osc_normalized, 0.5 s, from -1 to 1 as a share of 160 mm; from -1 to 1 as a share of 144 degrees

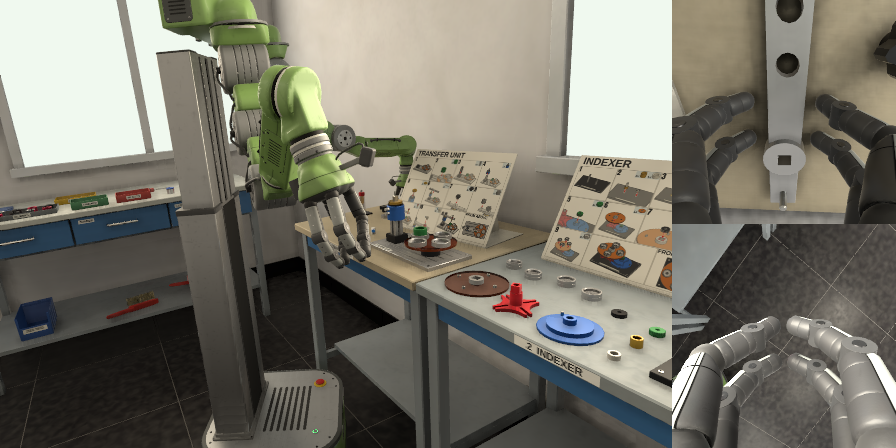R 316 -696 239, 29 -22 -93, -36 -93 10, 4, tips 18 -10 147, 18 10 147, -18 10 147, -18 -10 147. L 538 467 15, 0 0 -100, -54 84 0, 50, tips 18 33 147, 18 -33 147, -18 -33 146, -18 33 147. Base. Camera 330 -1322 455, -5 96 -26, 100 3 -8

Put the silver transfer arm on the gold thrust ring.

[0.000, 0.000, 0.000, 0.000, 0.000, 0.000, 0.94, 0.000, 0.000, 0.000, 0.000, 0.000, 0.000, 0.000, 0.000, 0.000, 0.000, 0.000, 0.000, 0.000, 0.001, -0.002, 0.000, 0.000, 0.000, 0.67, 0.000, -0.093, -0.015, 0.000, 0.106, -0.019, 0.000, 0.109, -0.018, 0.000, -0.109, -0.019, 0.000, 0.000, 0.000]
